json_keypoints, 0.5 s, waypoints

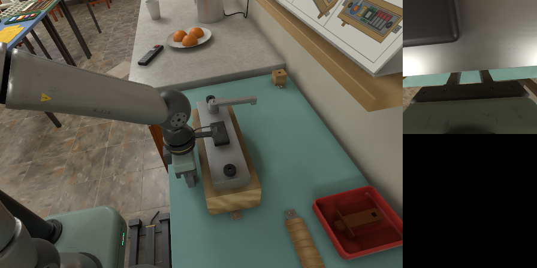R 373 180 22, 0 0 -100, -1 -100 0, 40. Camera 423 -174 524, 0 70 -71, 98 -13 -13
{"arm": {"points": [373.6, 180.5, 142.0, 373.5, 210.4, 21.9, 373.2, 150.3, 22.0]}}

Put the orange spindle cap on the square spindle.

{"arm": {"points": [373.4, 179.8, 134.5, 373.8, 190.2, 14.5, 373.8, 170.1, 14.4]}}
